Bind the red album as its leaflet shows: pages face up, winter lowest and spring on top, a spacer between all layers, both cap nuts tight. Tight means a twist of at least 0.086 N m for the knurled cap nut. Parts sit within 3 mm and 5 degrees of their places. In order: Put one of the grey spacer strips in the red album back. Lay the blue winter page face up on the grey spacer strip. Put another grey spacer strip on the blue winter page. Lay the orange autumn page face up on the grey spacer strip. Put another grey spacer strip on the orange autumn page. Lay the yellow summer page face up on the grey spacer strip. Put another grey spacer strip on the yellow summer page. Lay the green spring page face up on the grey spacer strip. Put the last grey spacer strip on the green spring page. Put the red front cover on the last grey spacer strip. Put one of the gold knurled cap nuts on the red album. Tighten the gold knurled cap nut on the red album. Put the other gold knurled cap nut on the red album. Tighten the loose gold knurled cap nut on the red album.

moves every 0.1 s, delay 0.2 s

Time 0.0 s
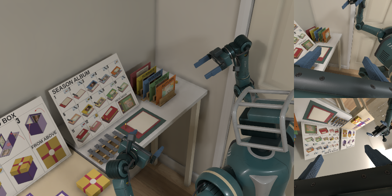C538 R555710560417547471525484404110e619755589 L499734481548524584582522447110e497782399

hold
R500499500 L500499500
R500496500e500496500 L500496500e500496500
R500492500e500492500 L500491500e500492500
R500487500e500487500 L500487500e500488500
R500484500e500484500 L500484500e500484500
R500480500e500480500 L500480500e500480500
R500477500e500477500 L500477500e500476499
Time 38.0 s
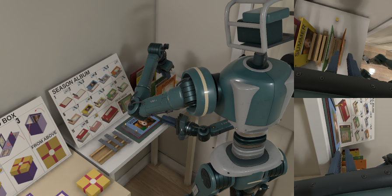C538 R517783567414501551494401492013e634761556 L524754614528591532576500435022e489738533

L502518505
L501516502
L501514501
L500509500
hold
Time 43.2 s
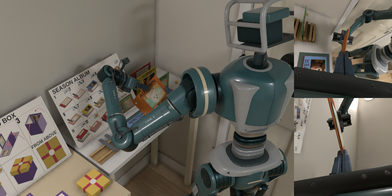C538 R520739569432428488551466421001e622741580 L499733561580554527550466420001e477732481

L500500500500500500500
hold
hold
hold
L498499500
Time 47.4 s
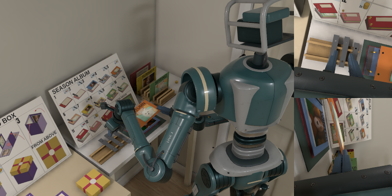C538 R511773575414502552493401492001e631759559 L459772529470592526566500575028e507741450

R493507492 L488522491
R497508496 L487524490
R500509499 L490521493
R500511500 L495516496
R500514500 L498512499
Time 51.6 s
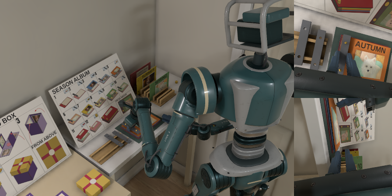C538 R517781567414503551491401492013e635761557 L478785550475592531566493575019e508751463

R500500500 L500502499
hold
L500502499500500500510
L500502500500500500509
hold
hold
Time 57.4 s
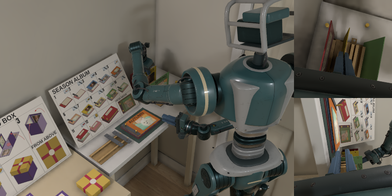C538 R517781567414503551491401492013e635761557 L500766639527591532575501434002e495729549

L500498500
L500489500
L500479500
L500469499
R500498500501500501500 L500461499
R501488501504499502500 L500453500
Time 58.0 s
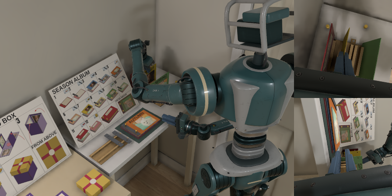C538 R517781567414503551491401492013e635761557 L500761639527591532575501434001e494727549

R501477502507498504500 L501449499500501499500e498479510
R502471504511497507500 L501450492500501498500e496483505
R504471504515496509500 L500456482501502496500
R504476504516496509500 L499473467501503493500e478500478
R504481504516496509529 L499491454501503489500e468509459
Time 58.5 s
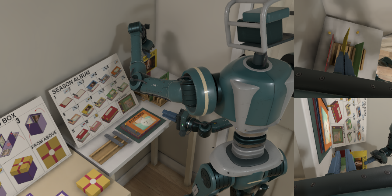C538 R518773568413492549498402481013e636760560 L501736638528591532575500434001e491718553

R504485504516496509500 L499502447501504488500e470516450
R504486504516496509500 L499504446501504487500e474514447
R504486504516496510500 L500504446501504487500e477510444
R505486503516496510500 L500504445501505487500e481508443
R505486503516495509500 L500505445501505487500e487508443
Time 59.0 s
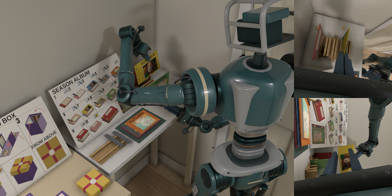C538 R520763570413465535517413454034e636755569 L500730614546583532570488430001e477722532

R505486503516496509500 L500504446501504487500e491505443
R505486503516496509500 L499504447501504487500e496504443
R505487502516496509500 L499504446501505487500e501504445
R505487502516496510500 L499503447501505488500e507508451
R505488503516496510500 L499503450501504489500
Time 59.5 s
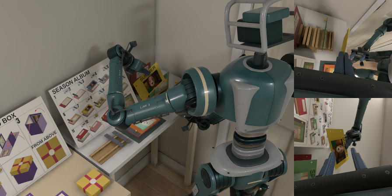C538 R523755571420442514535435432042e631749575 L500731585566569530561475425001e471725501

R505489503515496509500 L499503460501503490500
R505490502513497507500 L499502472500503493500
R503494501508498504500 L500501486
hold
L500501500500500499500
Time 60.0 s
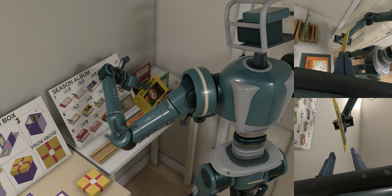C538 R526749573430429490549463421042e625744578 L499732562579555527551467421001e476732481

hold
R500499499499500500476
R498493496499500501500
R494487493
R490484493
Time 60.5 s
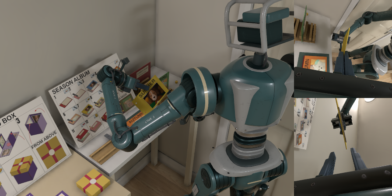C538 R526749573431428487550466420041e625744579 L499733561580554527550466420001e477732481

R489484495
R489486497
R490489498
R494494499
hold
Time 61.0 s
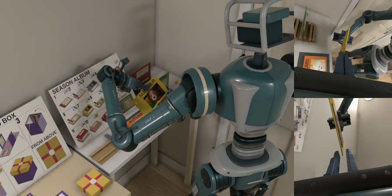C538 R521741570432428488550466421018e623742580 L499733561580554527550466420001e477732481

hold
R500500500500500500482
hold
hold
hold
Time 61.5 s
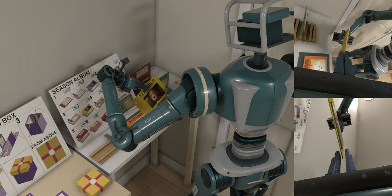C538 R520739569432428488550466421009e622741580 L499733561580554527550466420001e477732481

hold
hold
L500500500500500500527
hold
hold
hold
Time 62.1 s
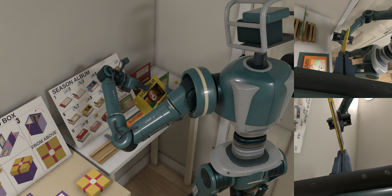C538 R520739569432428488550466421001e622741580 L499733561580554527550466420007e477732481

hold
hold
L496497498e497494498
L488491495e492484494
R499503500497500499500 L482491493499497501500e493484491
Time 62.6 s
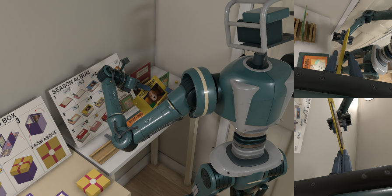C538 R520739569432428488550466421001e622741580 L499733561580554527550466420028e477732481

R497509501491502495500 L480497492497492502500
R495514503487503493500 L483505492496488503500
R495516504485504492500 L487511493495485504500
R495516504484504491500 L489514493494484504500
R496517503484504491500 L490516493494484504500
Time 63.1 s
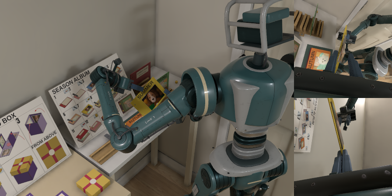C538 R518743570427432500545451425001e624744578 L490732557574558535561464429028e476728476

R495517503485504491500 L490516492494483504500
R495518503485504491500 L489515492494483504500
R496518503485504491500e505508491 L489515493494484504500
R496518503485504492500e505508491 L490515493494484504500
R495518503485504491500e505510489 L489515492494484504500
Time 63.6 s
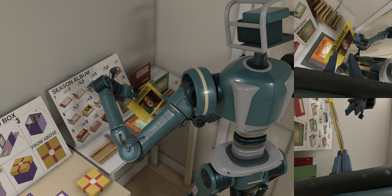C538 R515753572417449524529425441001e628750573 L484740553556568548582463457028e484734467

R495518503484505491500e505510487 L489515491494484504500
R496517502484505491500 L489515492495484504500
R496518501485504491500 L489515492494484504500
R497519502485504492500 L489515491494484505500
R497519502485504492500 L489515491494483505500
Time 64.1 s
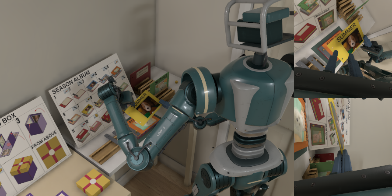C538 R513762573413474542510407464001e631755567 L478748548534577554594467488028e492736459

R497518501485504492500 L489515491494483504500
R497516500486503492500 L489515491494484504500
R498512500490502494500 L489515490495484504500
R499506500495501497500 L489515490495484504500
L489514490494484504500
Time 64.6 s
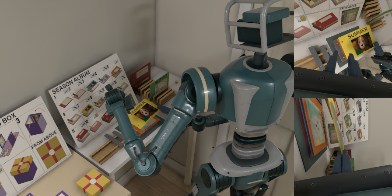C538 R511772574414499552494401489001e631759559 L472756543510585552595476521028e498738454

L489515490494483504500
L489515489494483504500
L490514489494484504500
L490514489494484504500
L490514489494484504500
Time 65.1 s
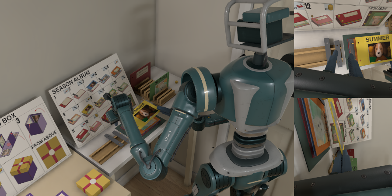C538 R511773574415502552493401492001e631759558 L466764537489590542585487551028e503739451

L490513489494484504500
L490512490495485504500
L493509492496489503500
L497505496
hold
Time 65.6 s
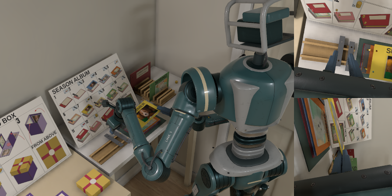C538 R511773574415502552493401492001e631759558 L461771531472592527567499574028e505740451

hold
hold
R496502496 L499508501
R492504492 L498517503
R493506493 L498523503
R497507497 L497523502
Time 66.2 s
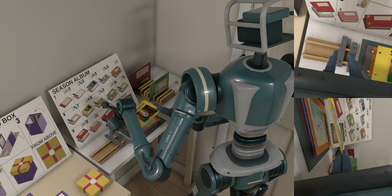C538 R511773574415502552493401492001e630759558 L460772531470592526566500575028e506741451

R499508499e497498502 L498519502
R500508499e497497505 L500514501
R500510500 L500512500
R500512501 L500510500
R500509500 L500506500
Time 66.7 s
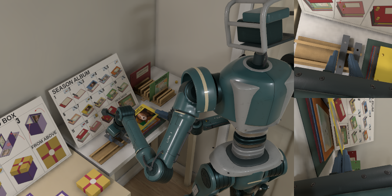C538 R509777572415502552493401492001e627759557 L459784532471592525566500575028e508743452

hold
hold
hold
R500500500500500500512 L500500500500500500485
hold
hold
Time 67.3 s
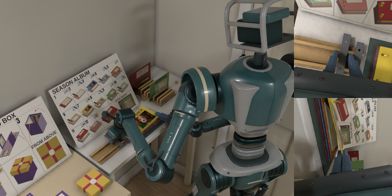C538 R509780572415502552493401492001e626759557 L459787532471592526566500575028e509744452

hold
hold
L500500500500500500492
R503500499 L500495500
R508500496 L500486500
R512500493 L507480505501500499500
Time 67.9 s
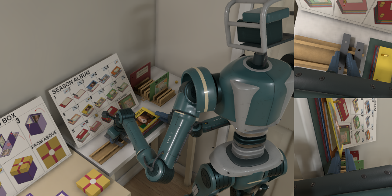C538 R509780572415502552493401492013e626759557 L459787532471592526566500575019e509744452

R514499491 L518480514502500498500
R514500491 L526486522502500498500
R513500492 L531494525502501498500
R509499494 L529500523502501498500
L522501518502500498500
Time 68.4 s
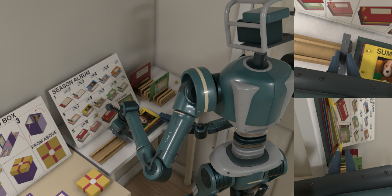C538 R515780568415502552493401492013e633761556 L466778538472592528566497575019e507744454

L513501511502500498500
L506501505
R500500500 L502500501
hold
hold
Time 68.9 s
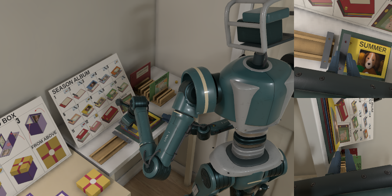C538 R517780566415502552493401492013e635761556 L476778546475592531566493575019e506748459

L504501506
L507502512499500501500
L505504511
L503506505
L501507501
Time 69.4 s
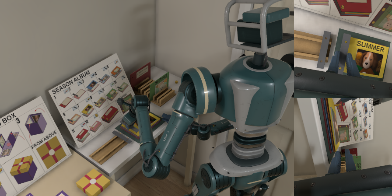C538 R517780566415502552493401492013e635761556 L478779548475592530566494575019e505749461

L501509500
L500511500
L499513500
L500508500
L500503500
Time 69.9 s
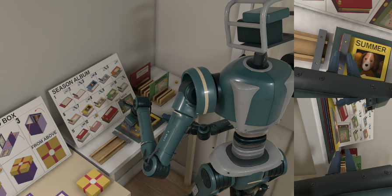C538 R517780567415502552493401492013e635761556 L478783550474592530566494575019e506750462

hold
hold
L500501500500500500510
L500501500500500500509
hold
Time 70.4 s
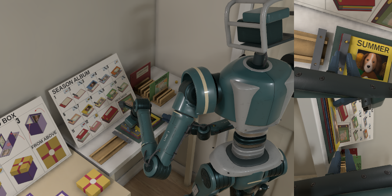C538 R517780566415502552493401492013e635761556 L478785550474592530566494575020e507750462

hold
L500496500
L500490500
L501481502500501500494
L503473504500503500500
L507471511500508500500
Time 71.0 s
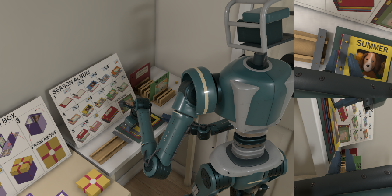C538 R517780566415502552493401492013e635761556 L478783550474592530566494575028e507750462

L513475520500514500500
L517478526500518501500
L518479527500519501500
L519480527500519501500
L518480527501519501500
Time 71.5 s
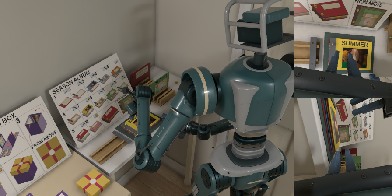C538 R517780566415502552493401492013e635761556 L483771556479592534577494564022e496747469

L518480527501518501500
L518481527500518500500
L517484527500519500500
L516485528501519501500
L516487528501519501500e494497533
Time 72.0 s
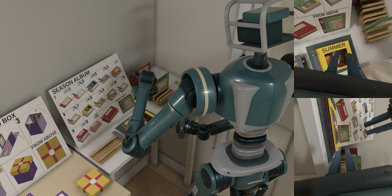C538 R517780566415502552493401492013e635761556 L494759573492591540595496530022e485743486

L515489529501519500500
L515491529501518500500
L514492529501518501500
L513494530501519501500
L513496530501519500500
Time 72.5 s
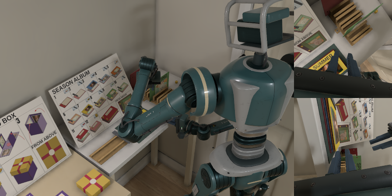C538 R517780566415502552493401492013e635761556 L502752588505591541600497494022e481741504

L513497530501518500500
L512498530501518501500
L512498531501518501500
L512498530501518501500
L511499528501517501500e511494529
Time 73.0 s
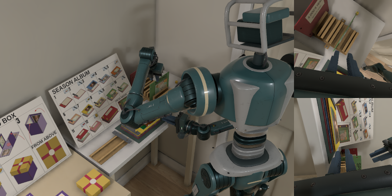C538 R517780566415502552493401492013e635761556 L508750603517591539593498463022e483738521

L509499524501515500500e511495526
L507499517500511500500
hold
hold
hold
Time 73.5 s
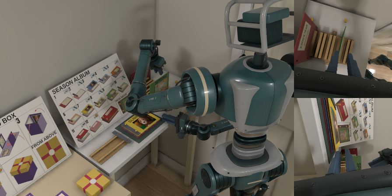C538 R517780566415502552493401492013e635761556 L515750618528591532576499435022e488734536

hold
L501507505
L504514509501500500500
L506519512501500501500
L506521513
